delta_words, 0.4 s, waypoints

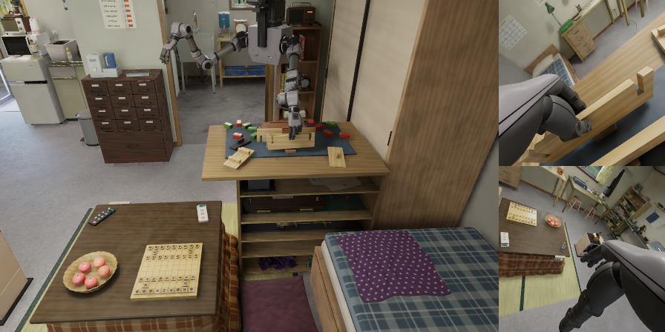R -538 523 2253, 0 100 0, -57 0 -82, 96, tips 15 -12 123, 26 105 124, 5 106 125, -16 106 122, -40 102 103. L 231 808 1626, 0 100 0, 1 0 100, 6, tips 15 -34 124, 21 -56 126, 5 -55 125, -11 -40 60, -27 -37 55. Base. Camera 914, 0 52 85, 100 1 0

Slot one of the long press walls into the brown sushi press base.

R right 0 L up 50 away 10 tipaway 0 close 6t503477492i499513495m500511495r500500500l500499500 B500500500
